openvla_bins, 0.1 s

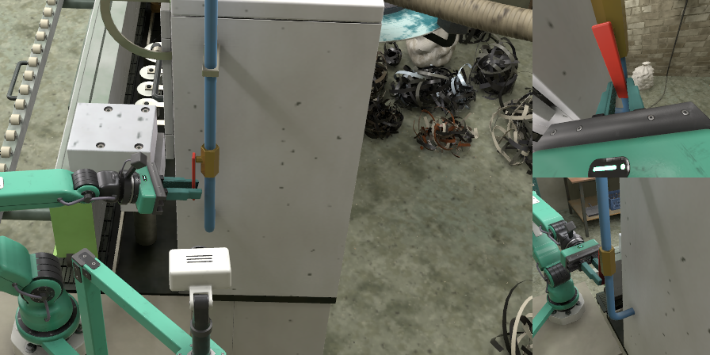R -147 23 1802, 92 3 38, 28 62 -73, 20. Camera 2526, 5 -72 -69

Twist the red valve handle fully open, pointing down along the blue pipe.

128 128 128 130 127 129 0
